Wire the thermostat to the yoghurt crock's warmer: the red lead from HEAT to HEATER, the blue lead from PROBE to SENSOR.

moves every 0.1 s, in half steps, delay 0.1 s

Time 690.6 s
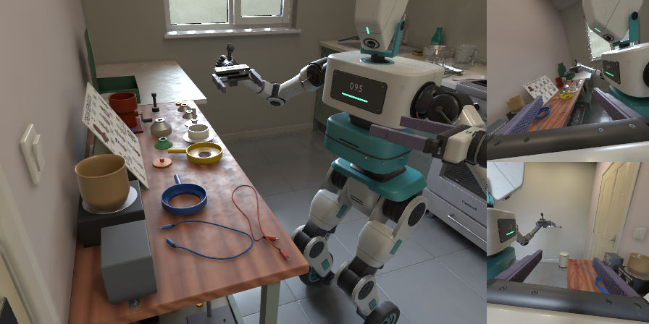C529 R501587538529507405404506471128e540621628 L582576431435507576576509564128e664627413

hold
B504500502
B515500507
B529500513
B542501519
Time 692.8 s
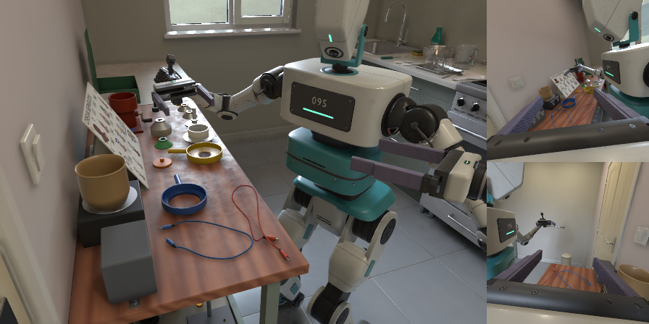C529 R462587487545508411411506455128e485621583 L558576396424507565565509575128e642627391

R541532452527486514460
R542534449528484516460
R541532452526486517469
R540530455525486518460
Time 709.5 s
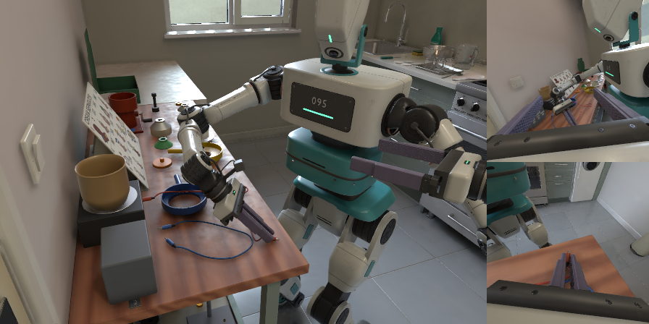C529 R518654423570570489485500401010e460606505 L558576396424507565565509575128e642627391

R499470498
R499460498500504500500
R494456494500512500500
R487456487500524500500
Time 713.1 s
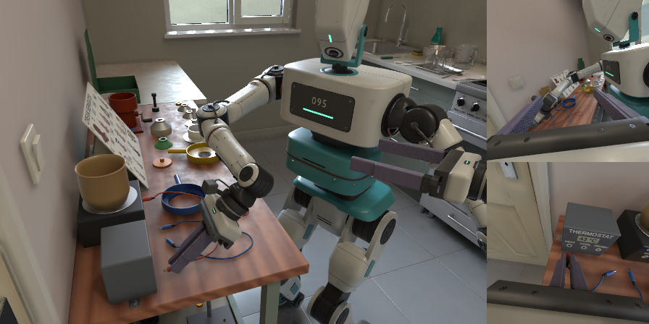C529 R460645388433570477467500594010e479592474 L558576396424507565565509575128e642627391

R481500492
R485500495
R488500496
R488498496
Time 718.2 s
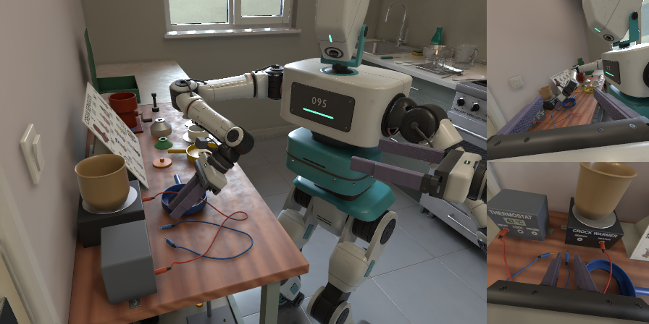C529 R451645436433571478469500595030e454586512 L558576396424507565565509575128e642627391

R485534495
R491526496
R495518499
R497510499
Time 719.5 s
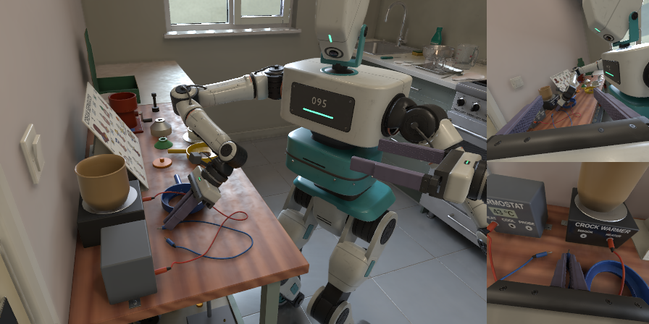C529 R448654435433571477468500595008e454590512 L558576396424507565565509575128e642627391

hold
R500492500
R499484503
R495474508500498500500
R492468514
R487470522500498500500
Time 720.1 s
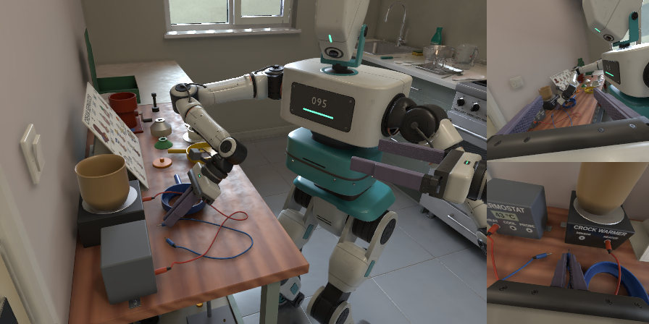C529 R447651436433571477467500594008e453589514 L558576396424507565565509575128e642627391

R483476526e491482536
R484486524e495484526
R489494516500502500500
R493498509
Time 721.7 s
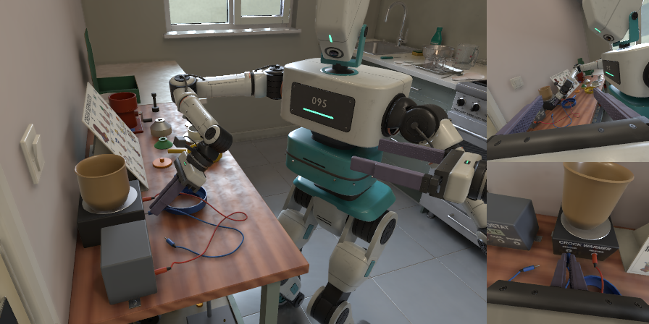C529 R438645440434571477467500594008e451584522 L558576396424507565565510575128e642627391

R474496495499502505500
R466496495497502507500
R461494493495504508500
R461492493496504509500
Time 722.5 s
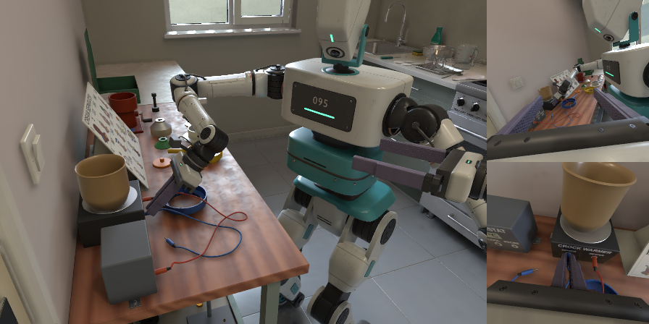C529 R436645439434572477467500595008e451584523 L559576396424506565565510575128e642627391

R468494494496502509500
R481496495497502507500
R493498497498500504500
R504500500
R504500500499500503500
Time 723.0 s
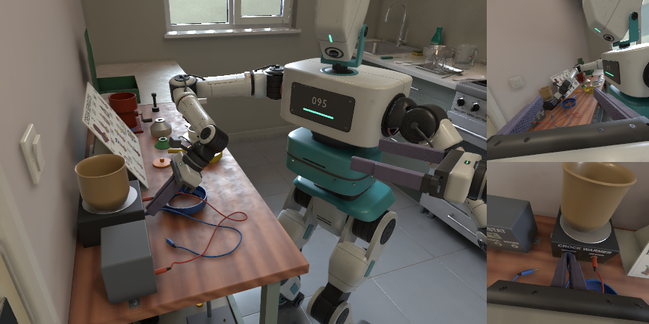C529 R436645439434572477467500594008e451585523 L558576396424507565565509575128e642627391

R504500500
R504500500500498500500
hold
R504500500500498500515 L500500500
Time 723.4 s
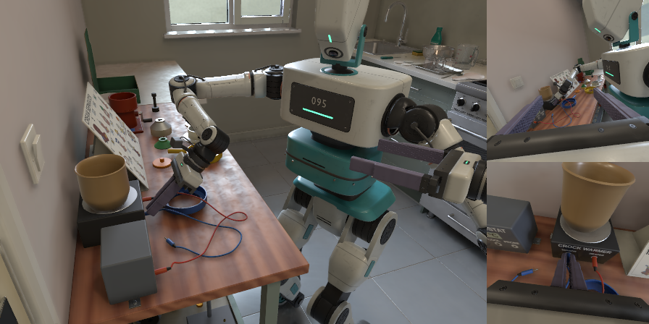C529 R436645439433571477467500594007e451585523 L558576396424507565565509575128e642627391

R503500501 L492506502498500497500
R502500499 L481514504495502491500
L465526507490504487500
L448538510486504480469
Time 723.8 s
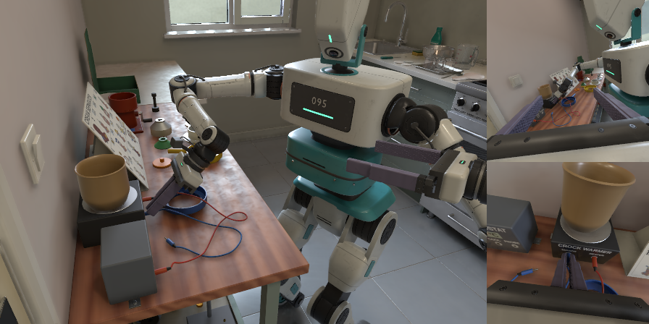C529 R436645439433571477467500594007e451585523 L556578396425510565566509575128e642626390

R504494502e501490497 L436548513483504475500
R509486504 L428554516479504473460
R514470503498496501500 L425558515478504471460
R514450503499492503500 L424558513478504471460e434468456
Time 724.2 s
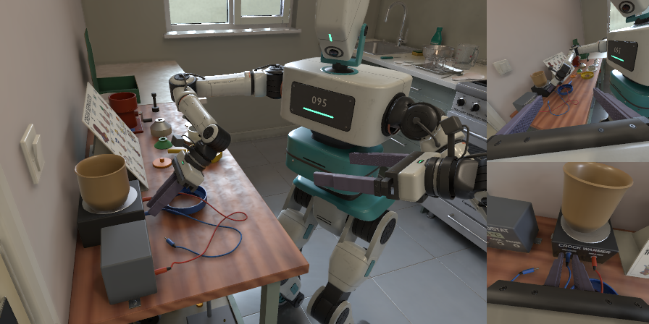C529 R437644439433570476466500594022e451583523 L542588399431531565570506571126e639616382

R504428500497484507500 L424554513481504476460
R499412494495478510500 L420554515486504480460
R495406491495476510500e498458548 L416554516490502487467
R492406491495476510500e501462548 L414554517493500492500
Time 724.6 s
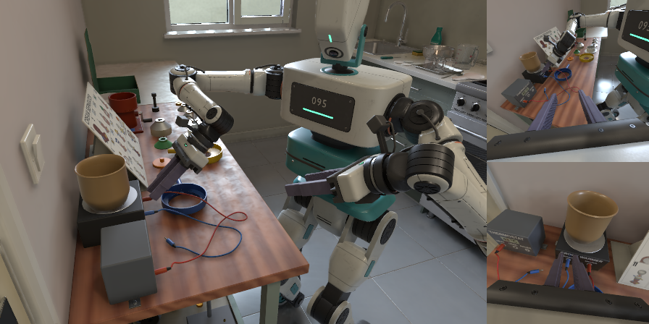C529 R438629439433566467456500590022e451578529 L526600402442552562574502567046e622612374

R492410491493476511500e505472546 L414554517
R495420491495478510500e505474544 L412552516499498498500
R496440493495484508500 L410552517
R498462497496490505500 L411552519
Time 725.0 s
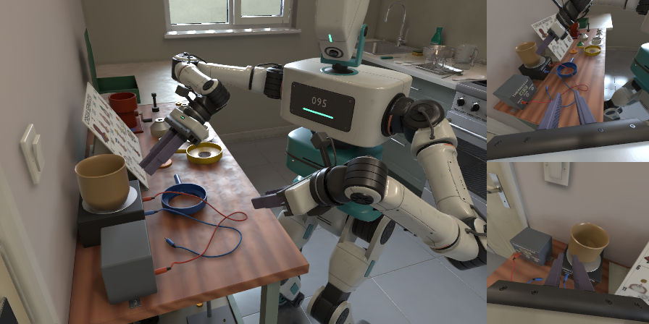C529 R437609437435559452440500580022e451570539 L507612406445557561574501567032e606616375

R499482498498494501500 L411554519497498499500
L410552517496498498500
L412552516495498496500
L411552514491498493500
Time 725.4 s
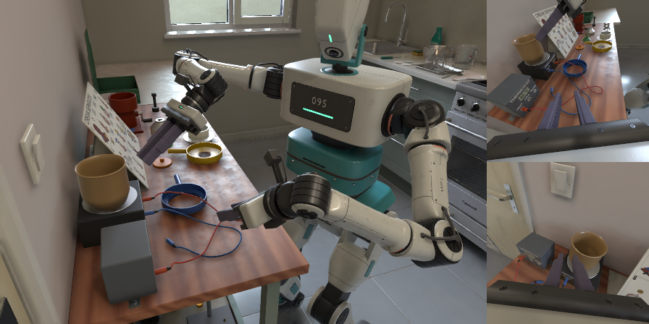C529 R437604437437558448436500577022e452569542 L487624410445558560574500567032e591618379

L409552515490496492500
L412552516489496490500
L422548514490496492500
L432540511491496493500
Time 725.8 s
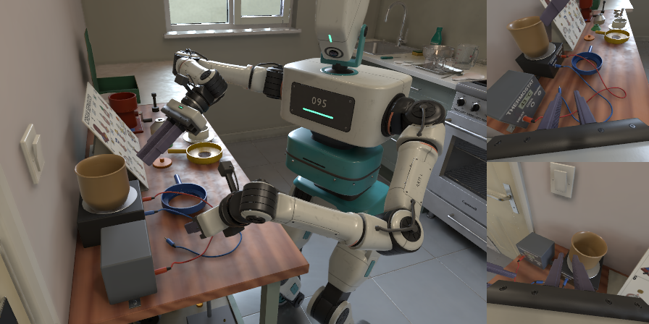C529 R437604437437558448436500577022e452569542 L468636413449566555573500568032e574615385

L451528508494496494500
L469516507495498496500
L485508502497498499500
hold
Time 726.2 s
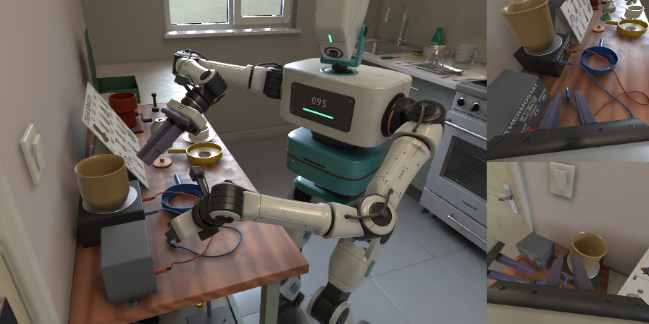C529 R437604437437558448436500577022e452569542 L457643415452571551572499569032e563611390

L500500500
hold
hold
hold
L494510506500500500497
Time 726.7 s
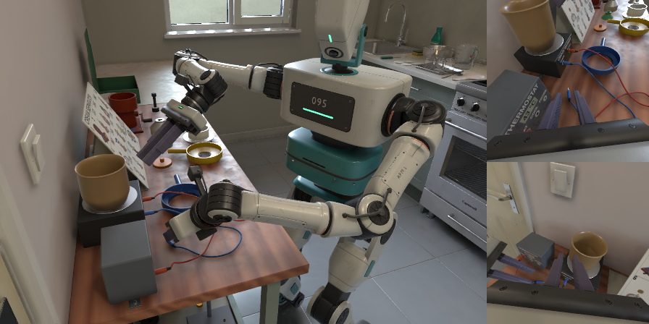C529 R437604437437558448436500577022e452569542 L457643415451571551572500570032e563611390

L490522511500500500494
L486536515500502500500
L485540518
L488536514
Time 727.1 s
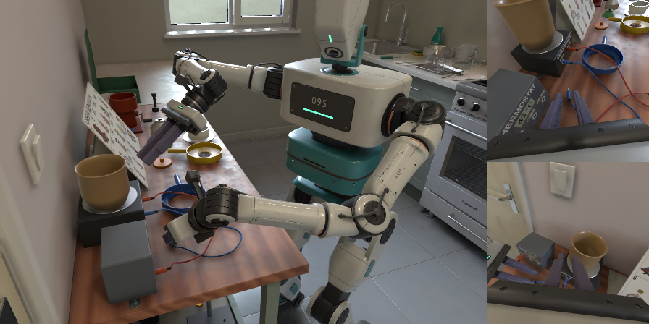C529 R437604437437558448436500577022e452569542 L455647417451571551572500569026e561612393

L492526507
L497516502
L498510501
hold
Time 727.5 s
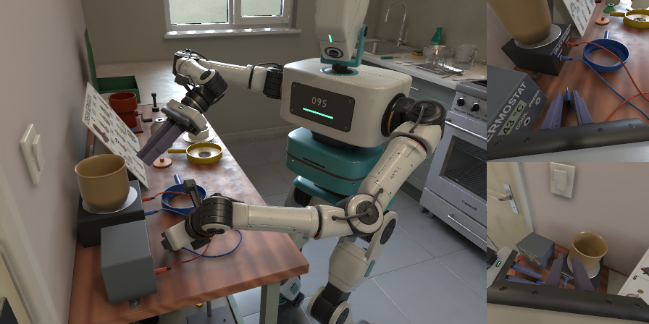C529 R437604437437558448436500577022e452569542 L453653419451571551572500569026e560614395

L500502500
L500502500500500500474
hold
hold
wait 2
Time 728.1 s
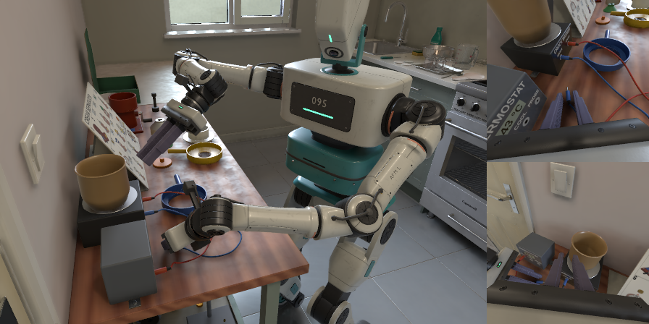C529 R437604437437558448436500577022e452569542 L453654419451571551572500569018e560614395

hold
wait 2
L500494500
L500486500
L499476498503494498500
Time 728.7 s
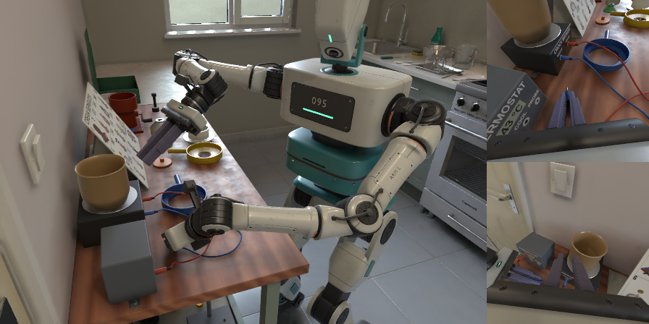C529 R437604437437558448436500577022e452569542 L453653419451571551572500569009e560614395

L500470496508484498500
L502470492511472496500
L503474489516462495500e532524488
L504482488520452495500e542534489
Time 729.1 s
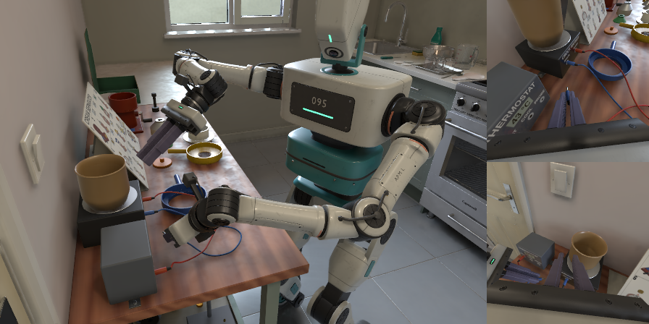C529 R437604437437558448436500577022e452569542 L453647418445569547560493579009e563614393

L508488486520446495500e547536488
L511492484517442494500
L511494484516438495500
L509498483516438495500
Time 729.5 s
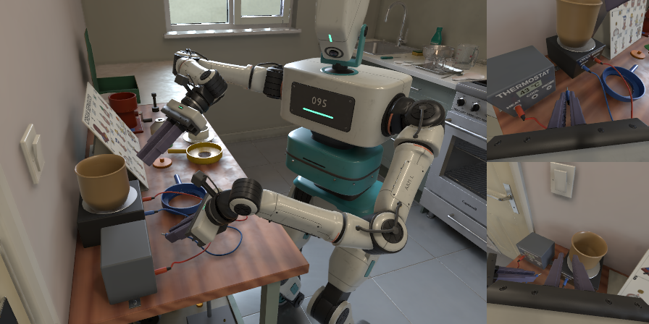C529 R437604437437558448436500577022e452569542 L455645414431566530522480595009e572622390

L505502481517442497500
L499504479514448496500
L496504481512454497500
L496502486508466498500
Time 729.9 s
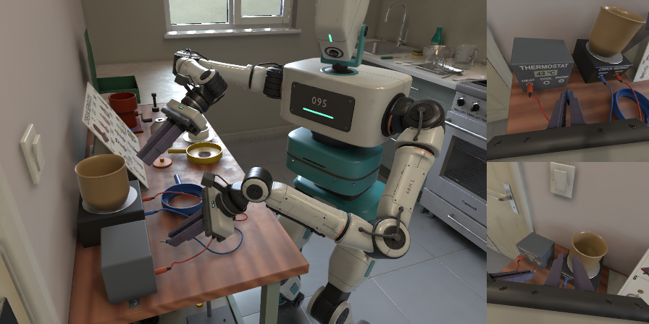C529 R437604437437558448436500577022e452569542 L456645410425566507482469593009e576627392

L497502490506480499500
hold
L499502498500498500500
hold
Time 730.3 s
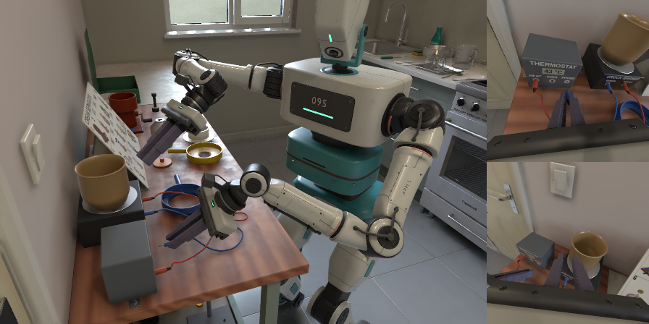C529 R437604437437558448436500577022e452569542 L455645408425566500469466589009e574629395

hold
hold
hold
L501500502
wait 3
L495500499
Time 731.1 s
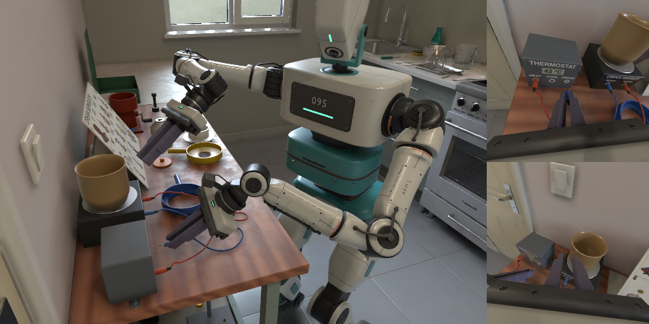C529 R437604437437558448436500577022e452569542 L455645409425566499469466589009e574629395

L489500497
L484500496
L481500495
L482500494
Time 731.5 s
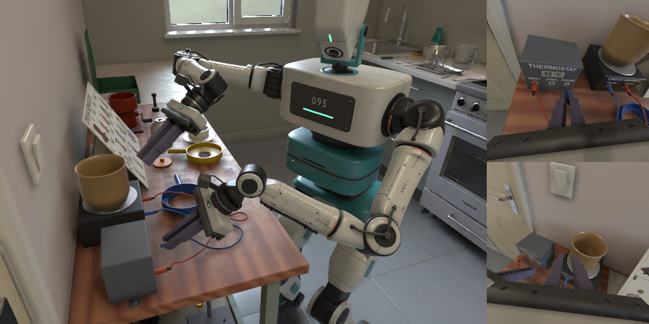C529 R437604437437558448436500577022e452569542 L452645408425566500469466589009e572628395

L487500494
L488500496
L488498496
L484498493
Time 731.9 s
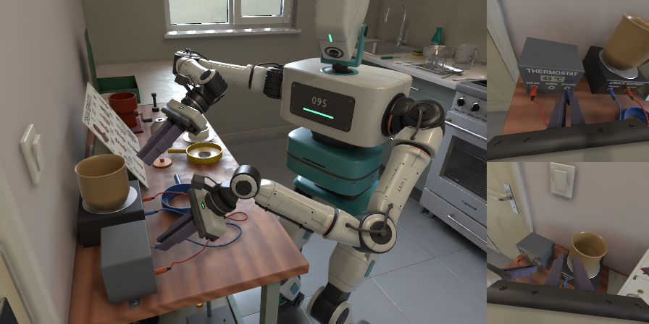C529 R437604437437558448436500577022e452569542 L450645407425566500469466589009e570627396

L480498491499498503500
L478496487499496505500
L473494486
L472492484497496507500
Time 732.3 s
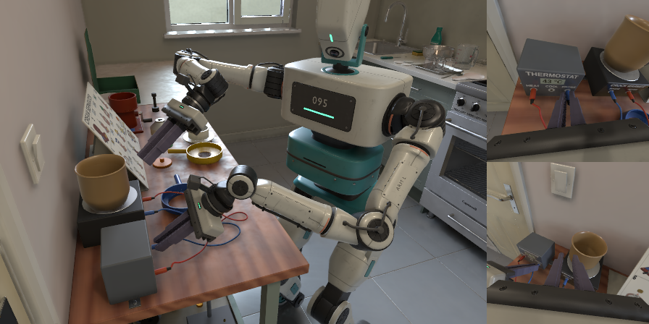C529 R437604437437557448436500577022e452569542 L448645406425567500469466589009e568626397

L474492483496496509500
hold
hold
L490496492499498505500
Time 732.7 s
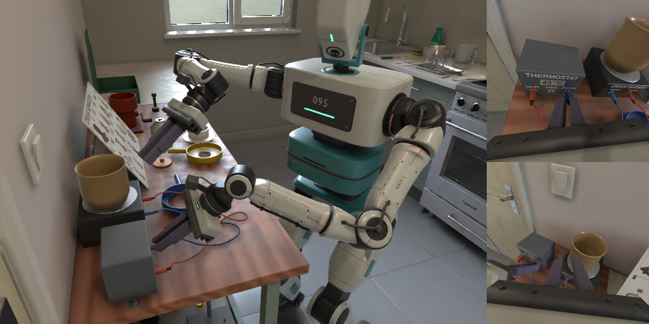C529 R437604437437557448436500577022e452569542 L447645406426567500469466589009e567625397

L502500499499500503500
L505500501498500501500
hold
hold
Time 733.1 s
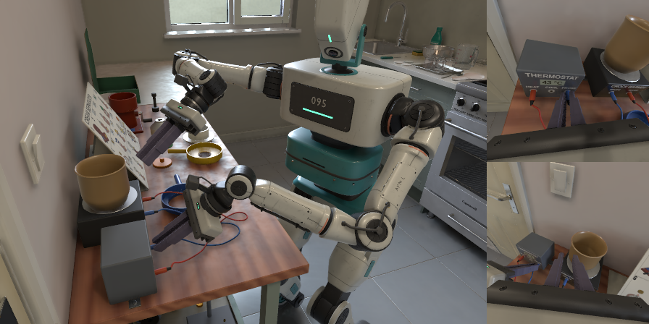C529 R437604437437558448436500577022e452569542 L447645406425566499469466589009e568626396

L501500502500500500513
L500500500
hold
hold
L504496500
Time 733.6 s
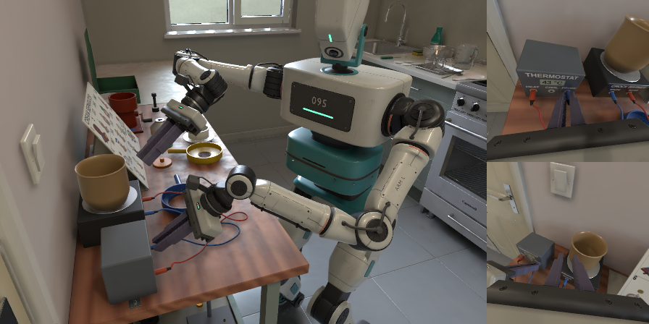C529 R437604437437558448436500577022e452569542 L447645406425566499469466589020e568626397

L513490499
L528478497
L544466495
L560458492e533504478
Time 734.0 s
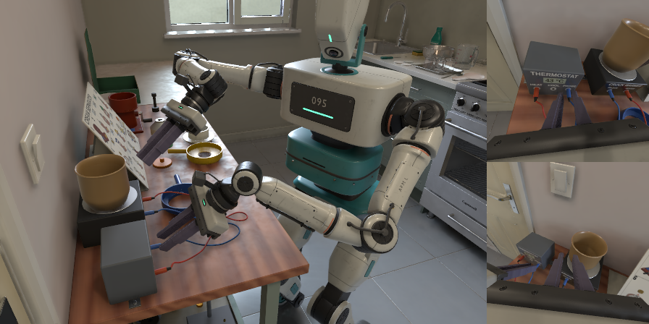C529 R437604437437558448436500577022e452569542 L452642406425566499469466589022e570626395

L572454487502500499518
L573454486
L569456487499500498528
L550468491
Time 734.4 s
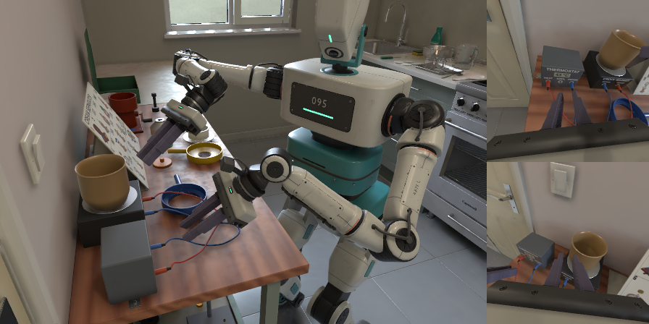C529 R437604437437558448436500577022e452569542 L467632403425566499469466589023e579626389

L532480495
L515490498
hold
hold
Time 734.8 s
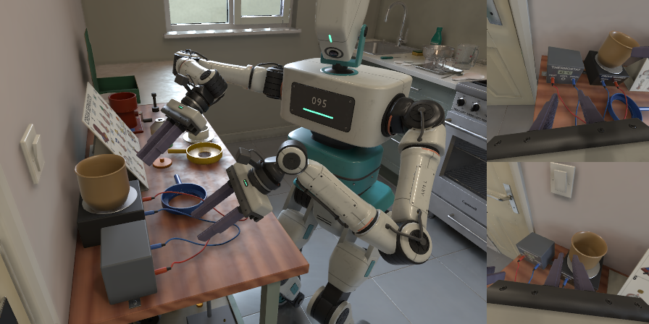C529 R437604437437558448436500577022e452569542 L473628402426567499469466589050e584625386

hold
hold
hold
hold
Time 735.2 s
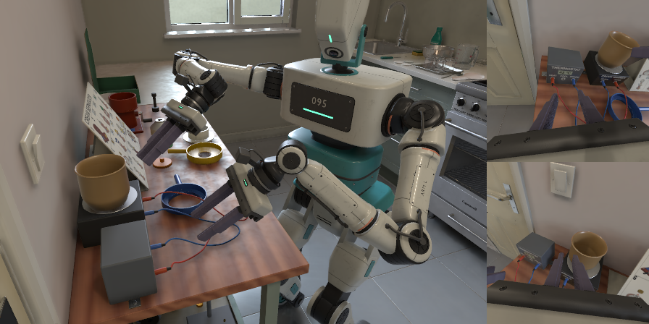C529 R437604437437558448436500577022e452569542 L473628402426567499469466589050e584625386

hold
hold
hold
hold
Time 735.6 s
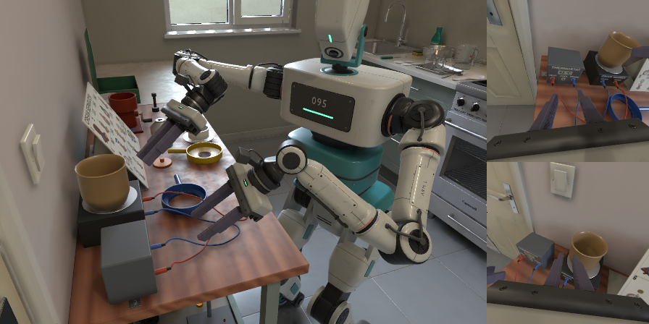C529 R437604437437558448436500577022e452569542 L473628402426567499469466589050e584625386

done
